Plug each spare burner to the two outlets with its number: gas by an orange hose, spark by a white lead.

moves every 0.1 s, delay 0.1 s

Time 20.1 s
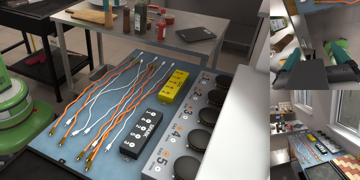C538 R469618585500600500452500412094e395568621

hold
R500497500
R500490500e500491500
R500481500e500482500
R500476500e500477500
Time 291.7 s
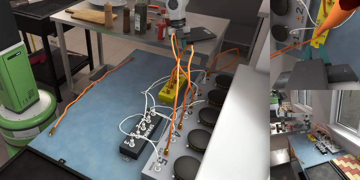C538 R553643503518597485402519505025e477578560

R451501526518508497500
R449501523518508497500e483483524
R448500521517508497500e485481521
R448500520517509497500
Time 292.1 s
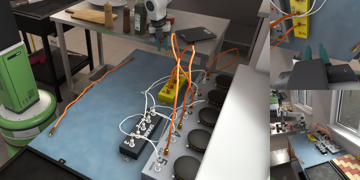C538 R533644514523597508404521521025e468572573

R448502521518509497500
R449503521518508496500
R450505522517508496500
R451509523517508497500
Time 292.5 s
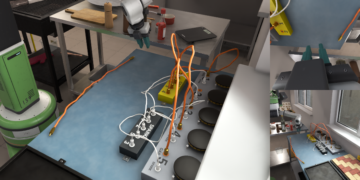C538 R512644523531591528409519537025e463566579

R453515524518508497500
R458521525518508496500
R466529526517508496500
R474536526517508497500
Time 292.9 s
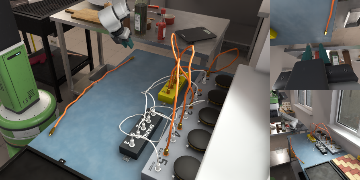C538 R494649532539581543415514550025e460566581

R485539523516507497500
R495537518514506497500
R501530513510504498500
R503522508506503499500
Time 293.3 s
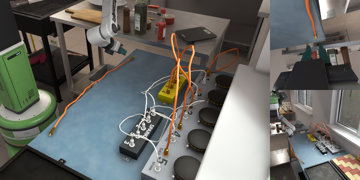C538 R485666543549566557422504562025e463576576

R502511504
R501504501501500500500
R500500500
hold
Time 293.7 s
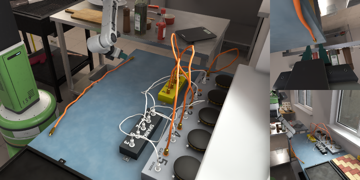C538 R486672545551562559424501565025e464580573

hold
hold
R509507510500498500500
R518515520500497500500
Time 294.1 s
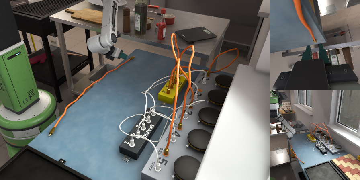C538 R487672545551562560423501564025e464580573

R521518524500497500500
R518517521e490504507
R513514514e486508508
R507511509e487509506
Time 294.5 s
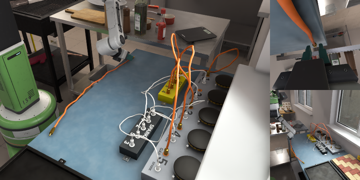C538 R495679554549562562421501561025e462581575

R503508503e489508504
R502507502500501500475e490508503
R502508502
hold
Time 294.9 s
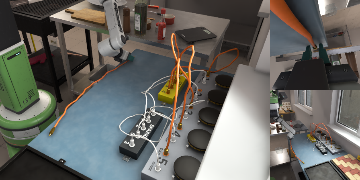C538 R495680555549561562421500562025e457584576

hold
hold
R502508500498500500500
hold
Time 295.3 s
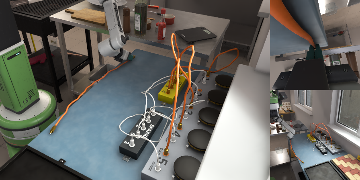C538 R496680556549561562421501562006e457584577

hold
R499508499
hold
hold
R499508499498500502518
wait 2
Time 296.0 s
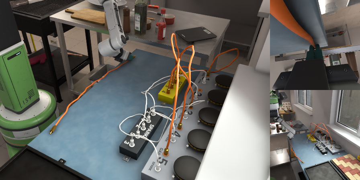C538 R496680556549560563421501561006e457584577

hold
hold
hold
hold
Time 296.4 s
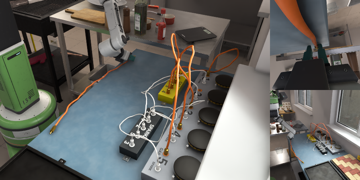C538 R497680555550561562421501562020e457584576

hold
hold
hold
R488501493499499501500
R483493484
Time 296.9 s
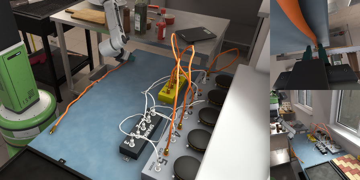C538 R497680555550560562422502562023e457584576

R478484476
R479478477499500501500
R482482482
R487487487500500501500
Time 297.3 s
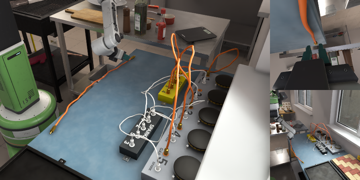C538 R489674546549562561421502562024e458585576

R493493493
hold
hold
hold
R507503509
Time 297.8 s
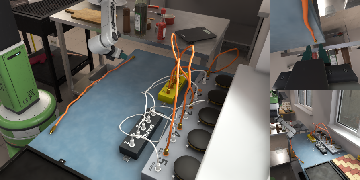C538 R486671544549562561421501562024e458584575

R515506517501499500500
R519506522
R518507521501499500500
R517510522
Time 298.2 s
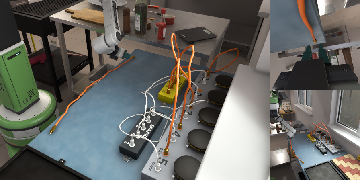C538 R491673550548562562421500561024e458582577

R516514521
R512514516e495503503
R507512509
R503508503
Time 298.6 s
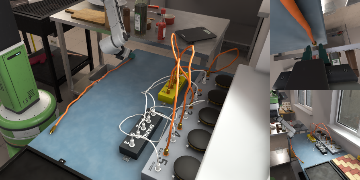C538 R498678558548561563420500561024e457582578

R501505501
R500503500
R500502500500500500476
hold
hold
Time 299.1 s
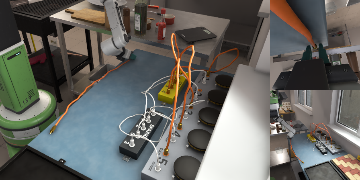C538 R499680559548561563420500561024e457583577

hold
hold
hold
hold
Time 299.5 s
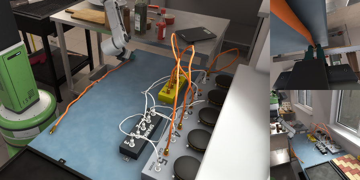C538 R499680559548561563420500561013e457583577

hold
R499499500
R499495500499500501500
R500485500497499501500
R502476499494497501500
R506468496489494501500
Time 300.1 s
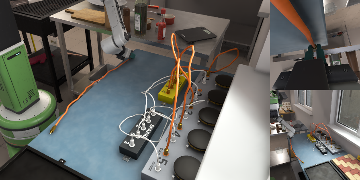C538 R498678559547562562420500560013e456581579

R509465493485492502500
R513466489483492502500
R517469486483492502500
R521473483483491502500
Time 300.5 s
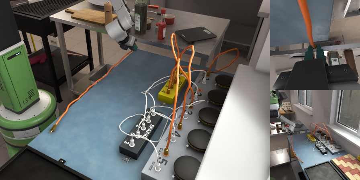C538 R502664556540575553414509551013e453569585

R524477480483491503500
R527482479482492503500
R528485477482492502500
R529489477483491502500
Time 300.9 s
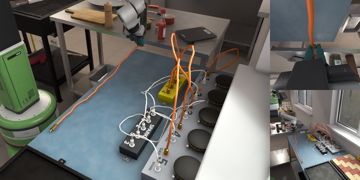C538 R512654548531587538408517537013e452564587

R529492476483491502500
R530494475483492502500
R530496475483492502500
R530498476483492502500
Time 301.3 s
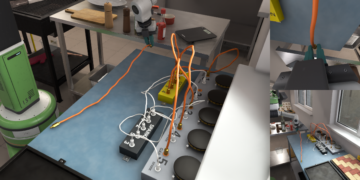C538 R524651538524595518404521520013e456568584

R530499476482491502500
R529499476482491502500
R530499475483491502500
R530500475483492501500
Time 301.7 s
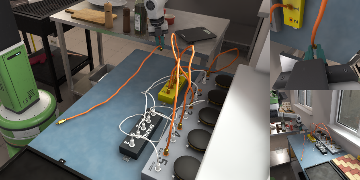C538 R536650528520598497402520502013e460575578

R530500475483492501500e513516481
R529501476483491502500
R529502476483491502500
R529505475483491502500
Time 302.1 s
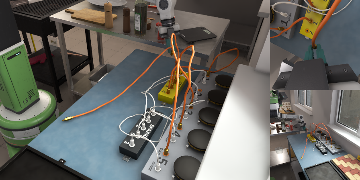C538 R549650518519595475402516486013e466582570

R529507476483491502500
R528512477483491502500
R525517480483492501500
R518523486486493501500
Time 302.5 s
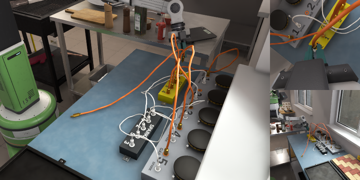C538 R561654508520587455405507471013e471591558

R510525492490494501500
R503522497
R498517500
R493510504
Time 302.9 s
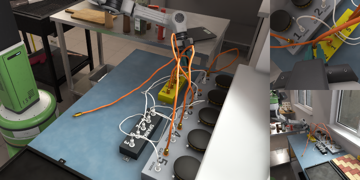C538 R566663504522580444407500463013e473598548

R488505506e490504512
R487499507499500500500e488502516
R488497507
R492497504
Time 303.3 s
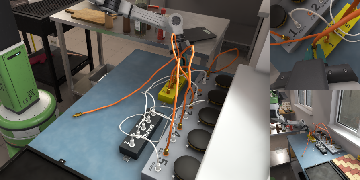C538 R562666506523580444407500463013e470600552

hold
hold
R500500500
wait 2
R499502501
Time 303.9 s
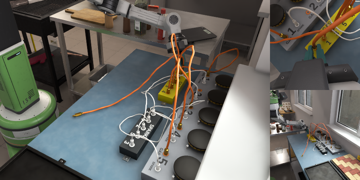C538 R560666507523579444407500463013e468600554

R499505501
R500506501
R500506500
R499506500
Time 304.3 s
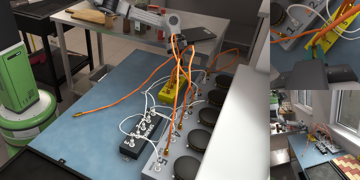C538 R560667507523579444407500463013e468601553

R499506500
R499506500
R500505500501500500500
R500503500
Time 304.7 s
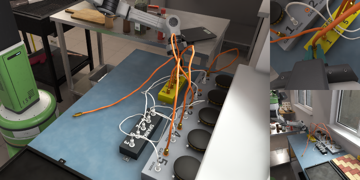C538 R560669507523579443407500463013e468602552

hold
hold
R499506500
R499510500501500499500
R498512500
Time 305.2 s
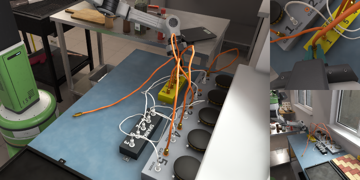C538 R560669507523579443407501463013e468602552

R498514500
R498517500
R498516500
hold
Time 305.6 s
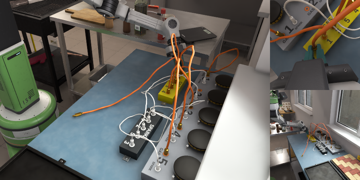C538 R560671507525578442407502463013e467603551

R497516500503500501500
hold
hold
R498506500504500503500
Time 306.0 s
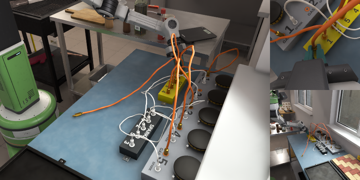C538 R560671507525577441407502463013e467604551

R499499500
R500497500503500503500
hold
hold
